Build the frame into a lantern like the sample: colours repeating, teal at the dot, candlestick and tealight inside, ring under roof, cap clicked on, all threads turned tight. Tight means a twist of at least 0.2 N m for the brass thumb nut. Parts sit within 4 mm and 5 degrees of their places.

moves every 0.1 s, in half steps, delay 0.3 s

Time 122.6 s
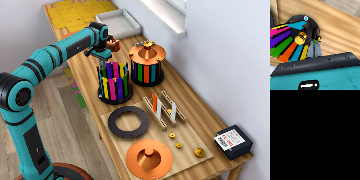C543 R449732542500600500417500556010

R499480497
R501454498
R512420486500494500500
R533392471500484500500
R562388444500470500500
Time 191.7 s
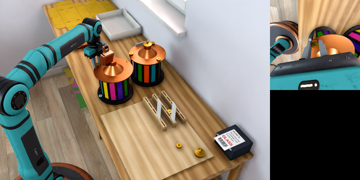C543 R443725540500600500572500569025

hold
R499498497500532500500
R499498497500560500500
R499498497500558500500
hold
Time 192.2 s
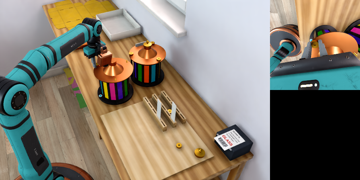C543 R443725540500600500578500563024

R499498497500518500500
hold
hold
hold
R499498497500534500500
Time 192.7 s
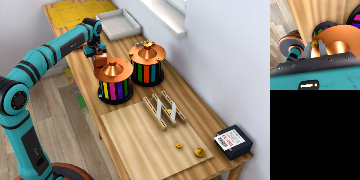C543 R443725540500600500591500542024

R499498497500562500500
R499498497500562500500
hold
hold
hold
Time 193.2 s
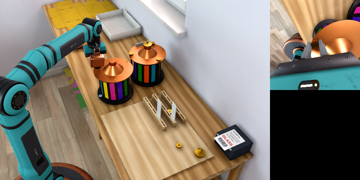C543 R442725540500600500598500520025

hold
hold
R499496497500458500510
R499496497500414500509
R499496497500378500500
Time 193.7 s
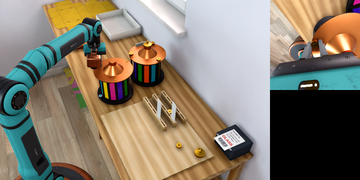C543 R442725540500600500599500513025

R499498497502364501500
R499498497502360501500
R499498497500358500500
R499496497501358498500
R499498497501364498500
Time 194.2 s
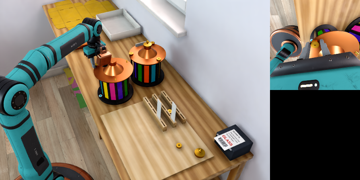C543 R443725540500600500565500576034

R499498497500400500500
hold
hold
hold
R499496497502498501500
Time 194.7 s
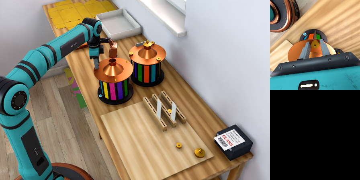C543 R442725540500600499491501600034

hold
hold
hold
R499498497501500498466
hold
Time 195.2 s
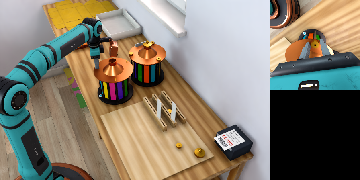C543 R442725540500600500487500599034

hold
R499498497500500500500
R499498497500508500500
R499498497500544500500
R499498497500586500500
R499498497500586500500
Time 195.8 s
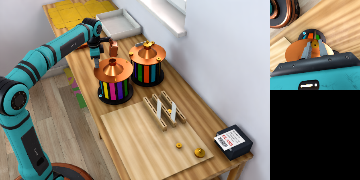C543 R442725540500600500487500599025

R499498497500558500500
hold
hold
hold
hold
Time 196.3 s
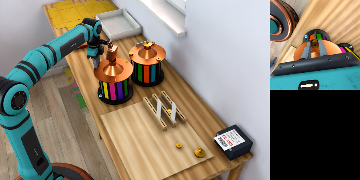C543 R442725540500600500528500596024

R499498497500536500500
R499498497500564500500
R499498497500562500500
hold
hold
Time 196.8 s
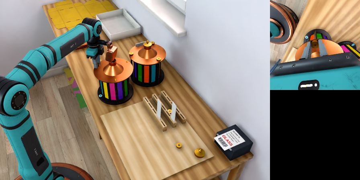C543 R442725540500600500538500593025

hold
hold
hold
R499496497500546500500
R499496497500588500500
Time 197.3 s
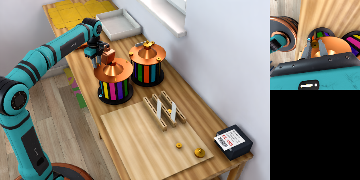C543 R442725540500600500557500582025

R499496497500590500500
R499498497500560500500
hold
hold
hold
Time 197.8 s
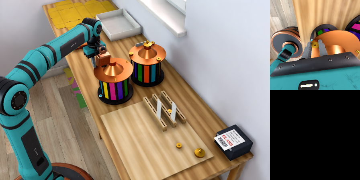C543 R442725540500600500585500553024

hold
R500498496500502500514
hold
hold
hold
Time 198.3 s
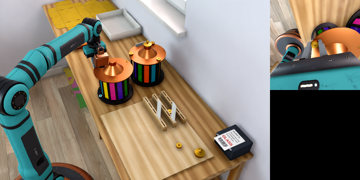C543 R442725540500600500587500550027

R499494497
R499476497
R502448497
R514416483502494501500
R534392464502484501500
R561400434500466500500
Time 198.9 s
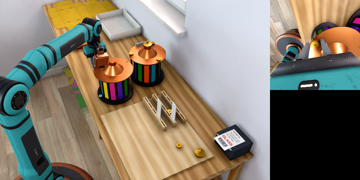C543 R443724539500600500587500549038

R584422410500450500500
R601456392500438500500
R611482384500432500500
R615502379500430500500
R616514378499428497500
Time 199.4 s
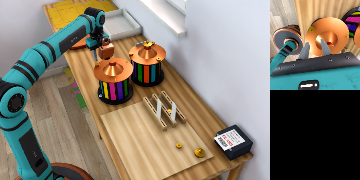C543 R452707530500600500576500565038

R616524378499428497500
R615532379499428497500
R615538379499430497500
R614542381499430497500
R614544381499428497500
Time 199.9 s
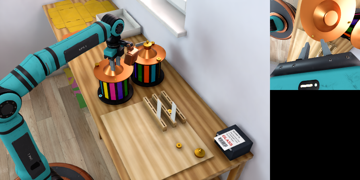C543 R475708507499600501537500593038

R614544381499428497500
R614544381498428499500
R614546381498428499500
R612548382498428499500
R612552382499428497500
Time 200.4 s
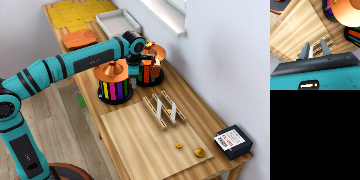C543 R498716484499600501490499599038

R611556384499428497500
R610562385499428497500
R608572389498428499500
R603580393498430499500
R594594400498430499500
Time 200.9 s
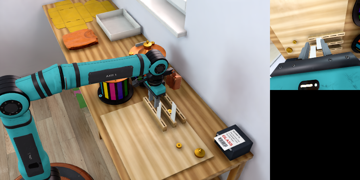C543 R520726461500600501444499583038

R588606407499432497500
R571614425499444497500
R551614444500458500500
R531598467500474500500
R514576483
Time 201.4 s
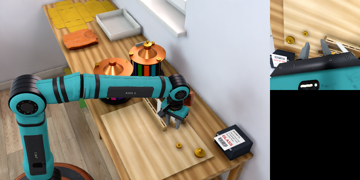C543 R540743441500600500412499548038

R504548493
hold
hold
hold
hold
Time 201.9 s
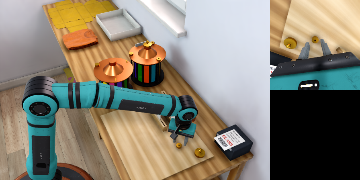C543 R545760435499600501406499534038

hold
hold
hold
R496498502
R495498504
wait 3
